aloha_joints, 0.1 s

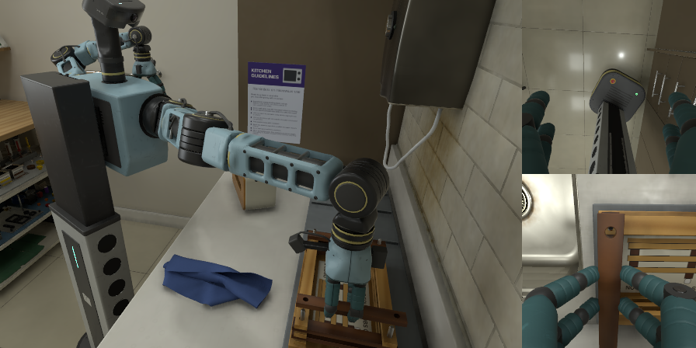R joints 70 125 -87 40 -72 90 68, -55 -785 119, 0 -1 -100, 89 45 0, 16, tips 18 -15 130, 19 17 131, -19 16 130, -19 -16 130. L joints 128 75 -96 129 -62 107 -3, 321 259 222, 0 0 -100, 48 -88 0, 112, tips 19 66 131, 19 -66 131, -19 -66 131, -19 66 131. Torso joints 694. Base. Camera -467 -932 563, 71 55 -45, 62 -78 2
[2.227, 1.302, -1.667, 2.260, -1.080, 1.866, -0.049, 1.00, 0.019, 0.066, 0.131, 0.019, -0.066, 0.131, -0.019, -0.066, 0.131, -0.019, 0.066, 0.131, 1.218, 2.183, -1.517, 0.693, -1.259, 1.564, 1.187, 0.14, 0.018, -0.015, 0.130, 0.019, 0.017, 0.131, -0.019, 0.016, 0.130, -0.019, -0.016, 0.130, 0.694, 0.000, 0.000, 0.000]

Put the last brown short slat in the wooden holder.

[2.227, 1.302, -1.667, 2.260, -1.080, 1.866, -0.049, 1.00, 0.019, 0.066, 0.131, 0.019, -0.066, 0.131, -0.019, -0.066, 0.131, -0.019, 0.066, 0.131, 1.236, 2.199, -1.540, 0.729, -1.260, 1.547, 1.203, 0.01, 0.018, -0.003, 0.125, 0.019, -0.006, 0.119, -0.019, -0.005, 0.121, -0.019, 0.003, 0.121, 0.694, 0.000, 0.000, 0.000]
